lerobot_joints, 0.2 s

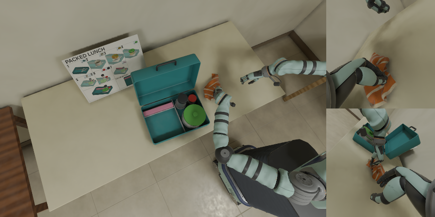R joints 108 38 -93 72 123 -46 2, 626 18 902, 0 0 -100, 50 87 0, 28, tips 13 19 105, 18 59 106, 4 59 105. L joints 66 50 -50 79 84 -60 21, 655 185 805, 2 -2 -100, -83 55 -3, 0, tips 12 -38 105, 20 -41 105, 4 -39 105. Torso joints 172. Base. Camera 434 729 1823, 27 -18 -95, -44 -90 5
{"right_j1.pos": 107.6, "right_j2.pos": 37.6, "right_j3.pos": -93.4, "right_j4.pos": 71.5, "right_j5.pos": 123.1, "right_j6.pos": -46.2, "right_j7.pos": 2.4, "right_grip.pos": 35, "right_thumb_x.pos": 12.5, "right_thumb_y.pos": 18.8, "right_thumb_z.pos": 104.7, "right_index_x.pos": 17.5, "right_index_y.pos": 59.4, "right_index_z.pos": 105.6, "right_middle_x.pos": 3.6, "right_middle_y.pos": 59.3, "right_middle_z.pos": 105.4, "left_j1.pos": 65.9, "left_j2.pos": 50.2, "left_j3.pos": -49.5, "left_j4.pos": 79.1, "left_j5.pos": 83.8, "left_j6.pos": -60.5, "left_j7.pos": 20.9, "left_grip.pos": 0, "left_thumb_x.pos": 12.2, "left_thumb_y.pos": -38.3, "left_thumb_z.pos": 104.6, "left_index_x.pos": 19.5, "left_index_y.pos": -41.3, "left_index_z.pos": 105.2, "left_middle_x.pos": 4.1, "left_middle_y.pos": -38.6, "left_middle_z.pos": 105.0, "t1.pos": 171.6, "forward.pos": 0.0, "left.pos": 0.0, "turn_left.pos": 0.0}

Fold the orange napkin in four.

{"right_j1.pos": 107.5, "right_j2.pos": 37.5, "right_j3.pos": -93.4, "right_j4.pos": 71.4, "right_j5.pos": 123.1, "right_j6.pos": -46.3, "right_j7.pos": 2.4, "right_grip.pos": 34, "right_thumb_x.pos": 12.6, "right_thumb_y.pos": 18.8, "right_thumb_z.pos": 104.8, "right_index_x.pos": 17.5, "right_index_y.pos": 59.6, "right_index_z.pos": 105.6, "right_middle_x.pos": 3.6, "right_middle_y.pos": 59.5, "right_middle_z.pos": 105.5, "left_j1.pos": 66.8, "left_j2.pos": 50.9, "left_j3.pos": -49.2, "left_j4.pos": 79.8, "left_j5.pos": 84.9, "left_j6.pos": -61.8, "left_j7.pos": 21.5, "left_grip.pos": 0, "left_thumb_x.pos": 14.5, "left_thumb_y.pos": -51.2, "left_thumb_z.pos": 99.9, "left_index_x.pos": 16.9, "left_index_y.pos": -32.1, "left_index_z.pos": 101.2, "left_middle_x.pos": 3.8, "left_middle_y.pos": -34.8, "left_middle_z.pos": 103.2, "t1.pos": 171.7, "forward.pos": 0.0, "left.pos": -0.1, "turn_left.pos": 0.0}
